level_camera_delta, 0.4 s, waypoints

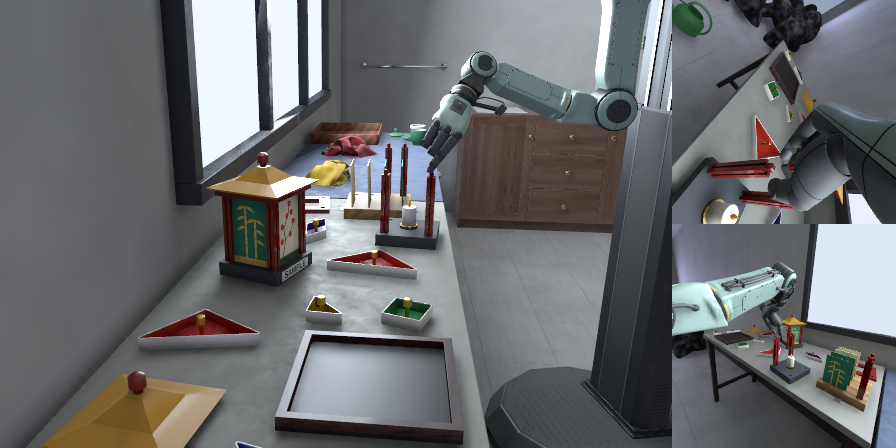R 233 301 1423, -44 89 10, -25 -1 -97, 17, tips 19 31 148, 20 82 150, 8 52 89, -13 48 80. Base. Camera 515, 0 30 95, 100 0 0

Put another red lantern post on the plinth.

R487452560500497499501t500500500i500499500m500500500r500500500 B500500500
